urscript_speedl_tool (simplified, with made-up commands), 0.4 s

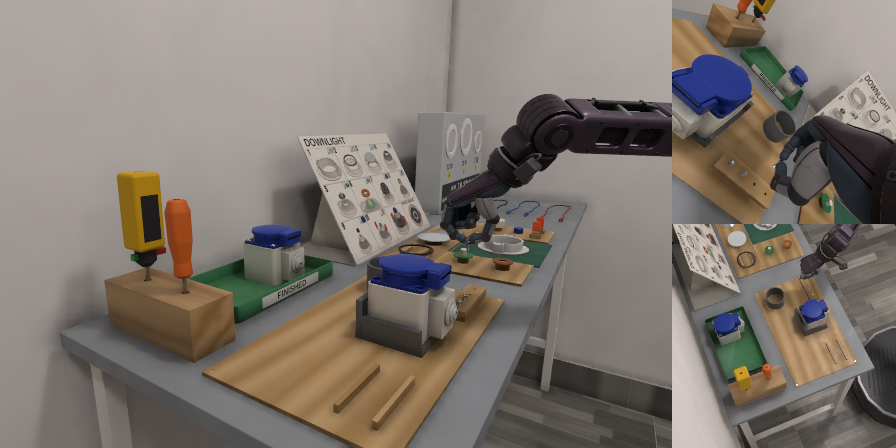R 201 176 628, 6 100 8, -83 1 55, 0, tips 14 29 90, 16 46 92, 5 36 57, -8 34 51, -18 34 46. Base. Camera 283, 0 23 97, 100 0 0

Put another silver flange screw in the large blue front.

speedl(in_tool([0.185, 0.084, -0.062, 0.10, -0.16, 0.63]), a=5)
rq_move(255)
set_thumb([0.000, 0.000, 0.000])
set_index([0.000, 0.000, 0.000])
set_middle([0.000, 0.000, 0.000])
set_ring([0.000, 0.000, 0.000])
set_little([0.000, 0.000, 0.000])
set_base([0.000, 0.000, 0.000])
